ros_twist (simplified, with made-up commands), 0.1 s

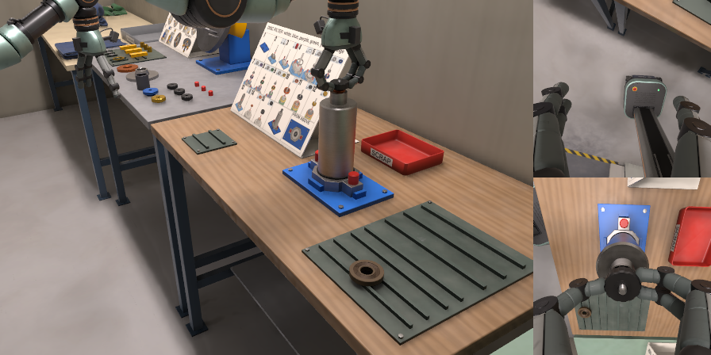R 658 -340 232, -1 0 -100, 96 -27 -1, 30, tips 0 -24 129, 12 22 130, -12 22 130. L 458 259 180, 0 0 -100, 0 -100 0, 126, tips 0 75 145, 12 -74 147, -12 -74 147. Base. Camera -168 -852 550, 66 58 -48, 64 -76 -3

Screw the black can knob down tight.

right_twist: {linear: {x: 0.000, y: 0.000, z: 0.000}, angular: {x: -0.04, y: 0.00, z: -2.06}}
right_gripper: {position: 0.015}
right_thumb: {thumb_x: 0.000, thumb_y: -0.011, thumb_z: 0.005}
right_index: {index_x: 0.000, index_y: 0.010, index_z: 0.005}
right_middle: {middle_x: 0.000, middle_y: 0.000, middle_z: 0.000}
left_twist: {linear: {x: 0.000, y: 0.000, z: 0.000}, angular: {x: 0.00, y: 0.00, z: 0.00}}
left_gripper: {position: 0.126}
left_thumb: {thumb_x: 0.000, thumb_y: 0.000, thumb_z: 0.000}
left_index: {index_x: 0.000, index_y: 0.000, index_z: 0.000}
left_middle: {middle_x: 0.000, middle_y: 0.000, middle_z: 0.000}
cmd_vel: {linear: {x: 0.000, y: 0.000}, angular: {z: 0.00}}
